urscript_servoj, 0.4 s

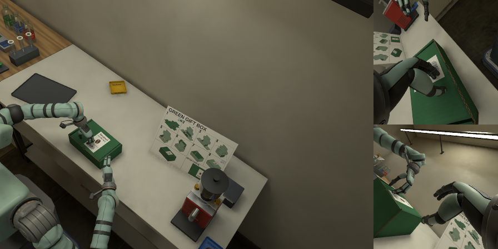R joints 1 44 -13 123 102 -15 -50, 442 -163 1002, 62 58 -53, 39 36 85, 57, tips 13 4 104, 17 74 106, 3 74 105. L joints 62 30 -43 89 102 -103 12, 489 47 955, -5 23 -97, -19 95 24, 31, tips 13 -17 105, 18 -61 105, 4 -61 105. Torso joints 281. Base. Camera -90 -716 2316, 59 24 -77, 58 -79 19
servoj([0.0235, 0.7633, -0.2264, 2.1528, 1.7778, -0.2622, -0.8807]) # right
rq_move(74) # right
set_thumb([0.013, 0.004, 0.104]) # right
set_index([0.017, 0.074, 0.106]) # right
set_middle([0.003, 0.074, 0.105]) # right
servoj([1.0736, 0.5257, -0.7560, 1.5587, 1.7801, -1.7955, 0.2014]) # left
rq_move(157) # left
set_thumb([0.013, -0.017, 0.105]) # left
set_index([0.018, -0.061, 0.105]) # left
set_middle([0.004, -0.061, 0.105]) # left
set_torso([0.281])
set_base([0.000, 0.000, 0.0000])

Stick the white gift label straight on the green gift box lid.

servoj([0.0279, 0.7634, -0.2292, 2.1487, 1.7760, -0.2614, -0.8782]) # right
rq_move(73) # right
set_index([0.017, 0.075, 0.106]) # right
set_middle([0.003, 0.075, 0.105]) # right
servoj([1.0659, 0.5193, -0.7587, 1.5475, 1.7677, -1.7870, 0.1882]) # left
rq_move(154) # left
set_index([0.018, -0.061, 0.106]) # left
set_middle([0.004, -0.062, 0.105]) # left
